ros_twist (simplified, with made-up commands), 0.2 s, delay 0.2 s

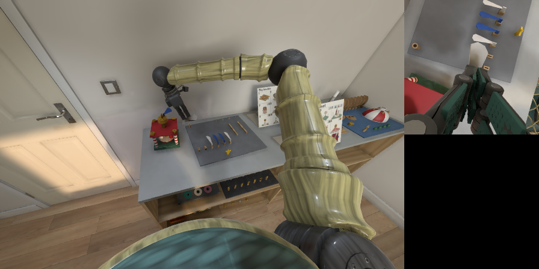R 751 -161 1060, -2 -35 -94, -100 3 1, 2. Base. Head -21 42. Camera 128 -29 1488, 69 -26 -67, -35 -94 0

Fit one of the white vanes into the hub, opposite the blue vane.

twist: {linear: {x: 0.057, y: 0.097, z: 0.039}, angular: {x: -0.01, y: -0.02, z: -1.51}}
gripper: {position: 0.000}
cmd_vel: {linear: {x: 0.000, y: 0.000}, angular: {z: 0.00}}
head: {pan: 0.00, tilt: 0.00}
